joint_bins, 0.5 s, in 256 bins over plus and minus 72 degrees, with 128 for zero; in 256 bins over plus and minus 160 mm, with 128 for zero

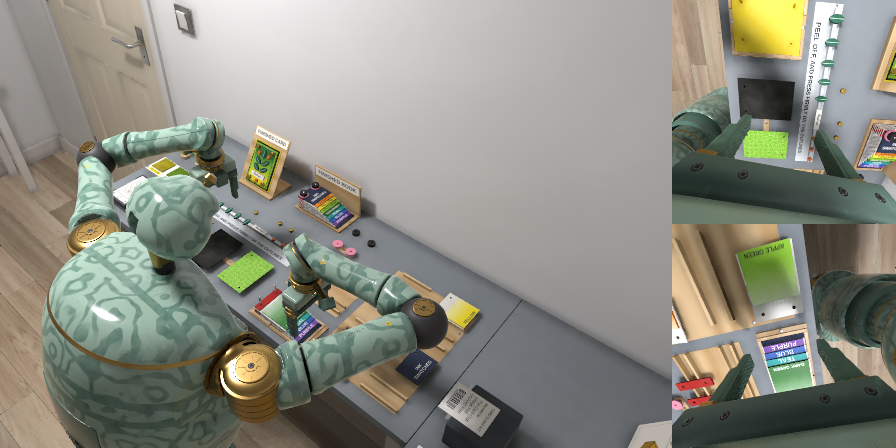R joints 107 32 -93 130 -123 106 -27, 382 -96 76, 1 0 -100, -100 -1 -1, 88. L joints 108 64 -78 116 144 -129 0, 463 306 161, 1 0 -100, 99 -16 1, 88. Torso joints 210. Base. Camera -183 -674 1096, 56 49 -67, 66 -75 0

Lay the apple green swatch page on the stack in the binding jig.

125 144 122 135 122 123 122 203 128 128 128 128 128 128 128 203 128 128 128 128
